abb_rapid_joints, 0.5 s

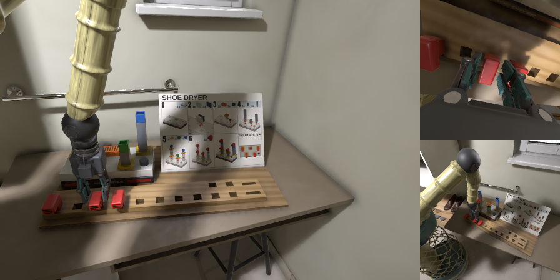R joints 125 5 21 128 -92 -20 72, 524 -83 86, 0 0 -100, 48 -88 0, 44. Torso joints 713. Camera 72 -561 633, 83 24 -51, 32 -95 6
MoveAbsJ [124.9,4.6,21.2,127.8,-92.1,-19.7,72.4], vmax, fine, tool0;
g_MoveTo 44.4;
Set_torso [712.6];

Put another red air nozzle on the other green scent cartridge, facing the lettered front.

MoveAbsJ [122.8,4.1,20.8,127.0,-96.6,-19.6,76.5], vmax, fine, tool0;
